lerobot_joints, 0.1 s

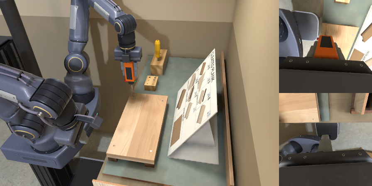R joints -5 -8 -15 105 -4 83 -10, 318 -291 261, 0 31 -95, 0 -95 -31, 0. L joints 19 6 45 114 -24 72 127, 338 153 209, 1 0 -100, 100 3 1, 42. Torso joints 523. Base. Camera 617 -713 798, -21 76 -61, 97 23 -6
{"right_j1.pos": -4.9, "right_j2.pos": -8.1, "right_j3.pos": -15.5, "right_j4.pos": 104.6, "right_j5.pos": -4.4, "right_j6.pos": 82.8, "right_j7.pos": -9.9, "right_grip.pos": 0, "left_j1.pos": 19.0, "left_j2.pos": 6.3, "left_j3.pos": 45.2, "left_j4.pos": 113.7, "left_j5.pos": -23.6, "left_j6.pos": 72.3, "left_j7.pos": 127.2, "left_grip.pos": 38, "t1.pos": 522.7, "forward.pos": 0.0, "left.pos": 0.0, "turn_left.pos": 0.0}

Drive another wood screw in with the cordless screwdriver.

{"right_j1.pos": -5.0, "right_j2.pos": -8.1, "right_j3.pos": -15.4, "right_j4.pos": 104.5, "right_j5.pos": -4.4, "right_j6.pos": 82.9, "right_j7.pos": -9.8, "right_grip.pos": 1, "left_j1.pos": 19.3, "left_j2.pos": 7.3, "left_j3.pos": 44.9, "left_j4.pos": 114.9, "left_j5.pos": -24.0, "left_j6.pos": 70.8, "left_j7.pos": 126.7, "left_grip.pos": 29, "t1.pos": 521.9, "forward.pos": 0.0, "left.pos": -0.1, "turn_left.pos": 0.0}
